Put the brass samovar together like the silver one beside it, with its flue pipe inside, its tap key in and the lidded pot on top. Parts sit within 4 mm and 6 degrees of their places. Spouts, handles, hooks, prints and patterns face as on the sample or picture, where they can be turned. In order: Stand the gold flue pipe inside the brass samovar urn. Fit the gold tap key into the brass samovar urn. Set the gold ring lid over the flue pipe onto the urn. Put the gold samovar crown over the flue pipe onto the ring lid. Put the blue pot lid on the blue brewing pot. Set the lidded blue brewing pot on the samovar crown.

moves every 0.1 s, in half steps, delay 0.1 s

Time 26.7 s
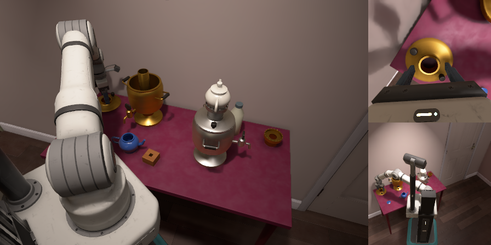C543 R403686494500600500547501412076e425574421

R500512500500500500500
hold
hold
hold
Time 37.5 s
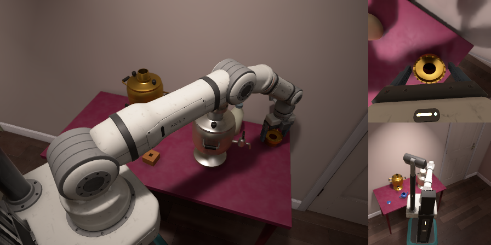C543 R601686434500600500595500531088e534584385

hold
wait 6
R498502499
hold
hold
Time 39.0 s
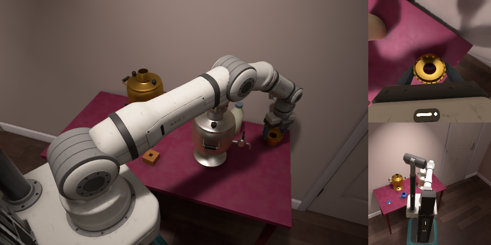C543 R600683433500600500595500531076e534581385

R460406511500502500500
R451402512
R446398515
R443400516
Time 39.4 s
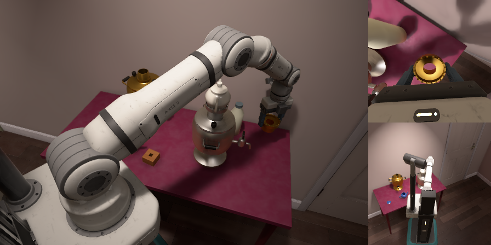C543 R589661436500600500595500530076e526558385

R443400516499502502500
R441404515
R433416516500502500500
R423432519500502500500
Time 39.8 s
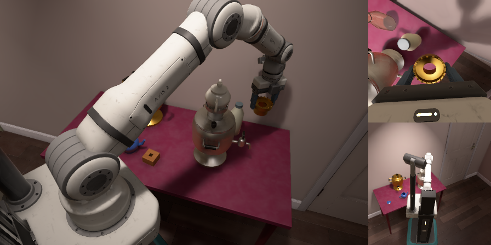C543 R577642439500600500596500529076e516541384

R408450524
R399464527499502502500
R394472528
R392476527500502500500
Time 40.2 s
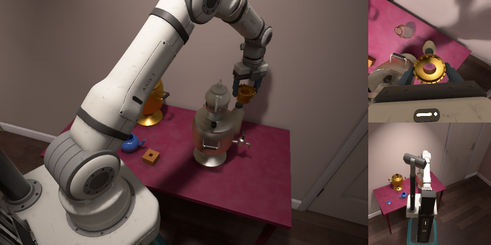C543 R556633445500600500596500528076e504529384

R392478529
R390478528
R392476529499502502500
R392476529
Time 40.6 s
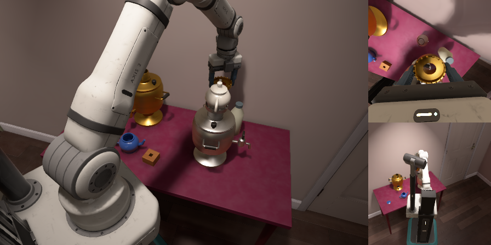C543 R534629450500600500596500526076e491522384

R392478529
R392478529500502500500
R392476529
R390476528
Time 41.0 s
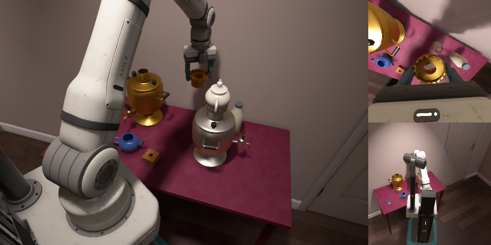C543 R514625456500600500597500525076e482518385

R391478526
R392478527502502501500
R392478529
R392478529499502502500
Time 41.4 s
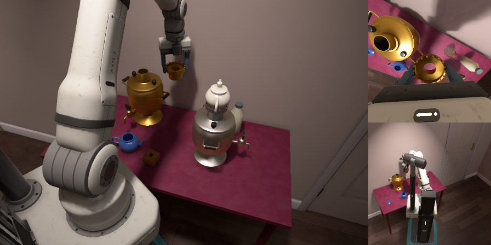C543 R488620462500600500597500524076e468514385

R392480529499502502500
R394482528
R406488524500502500500
R425498520
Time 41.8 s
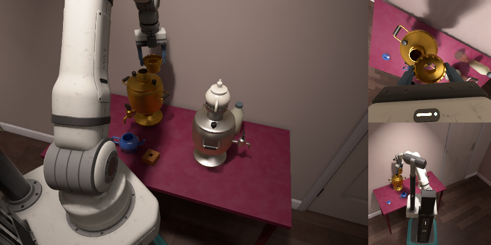C543 R466617467500600500597500523076e459514386

R455506513
R476508506
R491506501
hold
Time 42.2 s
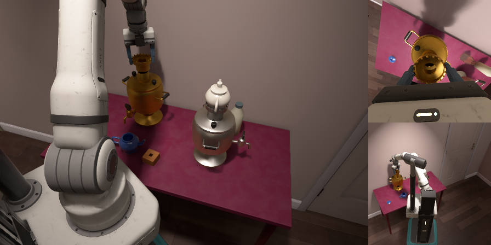C543 R459618469500600500597500523076e456516388

hold
R502500501
hold
hold
R500500500
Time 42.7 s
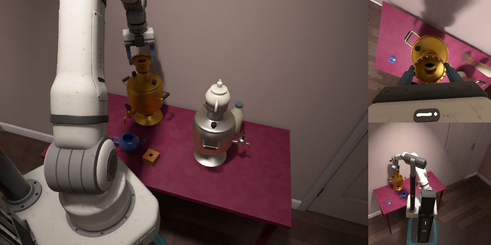C543 R460618470500600500597500523076e456516388

R500504500
R500510500
R501514498
R501518498
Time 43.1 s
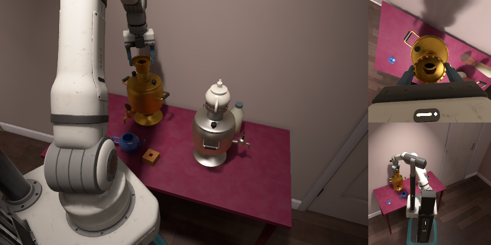C543 R460620470500600500597500523076e456516389

R500524500
R500528500
R500526500
R500520500
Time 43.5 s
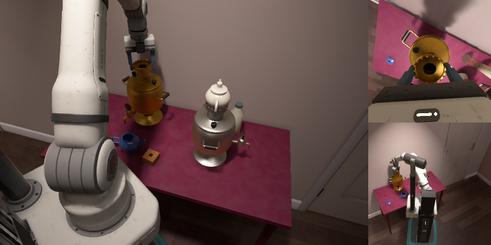C543 R460626470500600499597500523076e457518391

R500516500
R500510500
R500504500
hold
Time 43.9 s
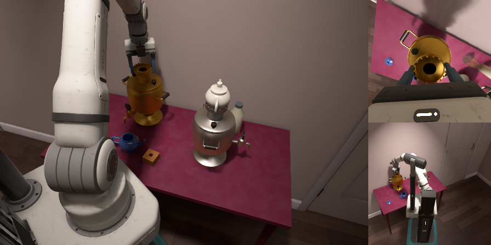C543 R460628470499600500597501523076e457519392

hold
R500500500500500500517
hold
hold
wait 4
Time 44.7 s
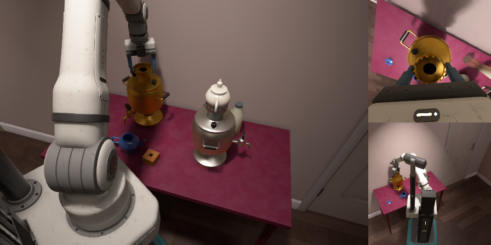C543 R460628470499600500597501523085e457519392

hold
hold
R500486500500498500500
R500470500
R496448499500494500500
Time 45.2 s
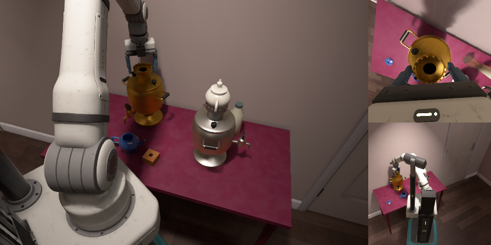C543 R460628470500600500597501523093e457519392

R488436493500492500500
R467442484500490500500
R446464472500488500460
R422496463500488500460
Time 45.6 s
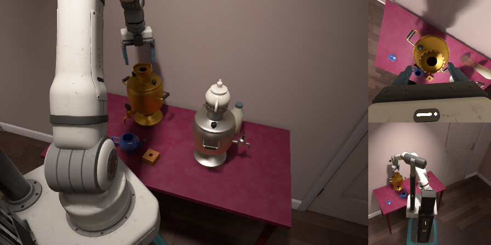C543 R455615467500600500596501529093e454513385

R409518457500488500460
R406538453500488500460
R412550456500488500460
R421566459500488500500
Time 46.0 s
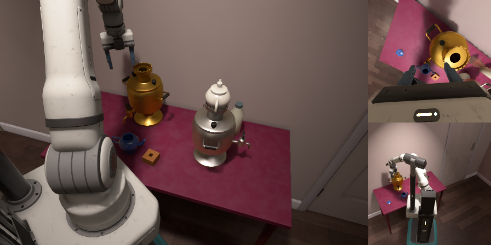C543 R437620458500600500593500538065e446511381

R428578463499488502500
R431584467499486502500
R433588467500488500500
R434588466500488500500
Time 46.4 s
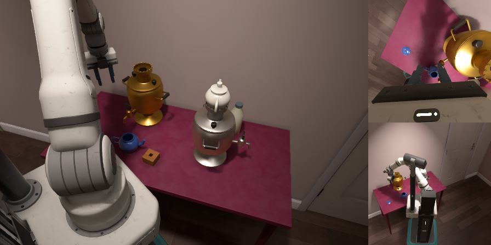C543 R424634452500600500589500545039e440514385

R434588466500488500500
R434588466499488502500
R433590467499488502500
R435590468502488501500
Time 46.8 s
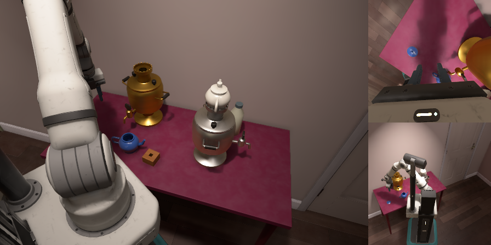C543 R410653445500600500585500552039e430522391

R437586469502488501500
R444578471500490500500
R455568477499492502500
R471550485499494502500
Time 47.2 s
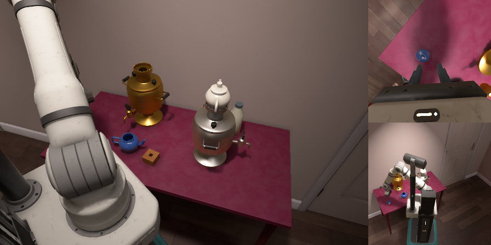C543 R396673438501600500580500560039e416535398

R486532493
R494516498
hold
hold
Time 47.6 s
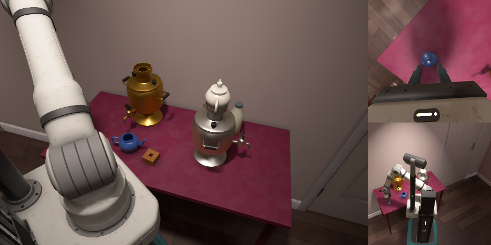C543 R393679436500600500579500561039e414538399

hold
R500500500
hold
R500506500
R498514499
R498526499
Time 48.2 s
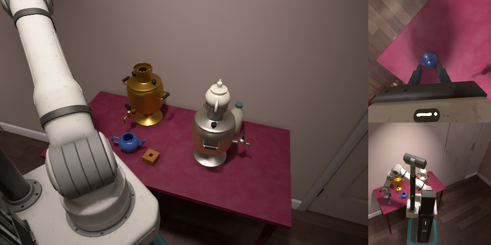C543 R393680436500600500579500561039e413539400

R498532499
R500532500
R500526500500500500469
R500516500
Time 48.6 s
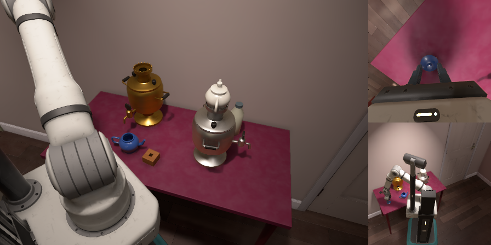C543 R393687436500600499579500561039e412544402

R500506500
R500502500
hold
hold
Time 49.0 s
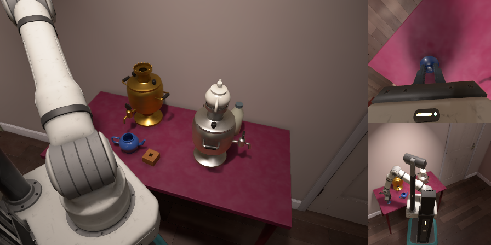C543 R392688436500600500579500561017e411545403

hold
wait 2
R500488500
R504474499
R519456494
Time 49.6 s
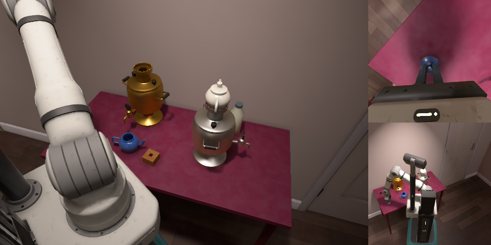C543 R392687436500600500579500561015e412544403

R538446488
R562444482
R580446478
R590452473
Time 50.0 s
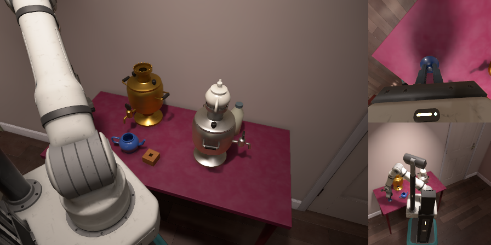C543 R402676434499600500579501561015e421532398

R596458471
R600468470
R602476471
R602484471
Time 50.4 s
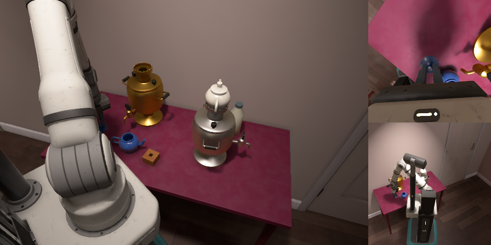C543 R422668428499600500579501561015e435523394

R599488472
R585496475
R567502479499498497500
R543508488
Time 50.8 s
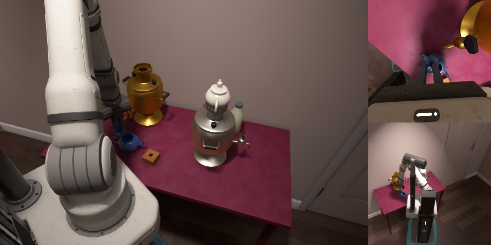C543 R442666422499600500579501561015e446520393

R522510493
R508508496
hold
hold
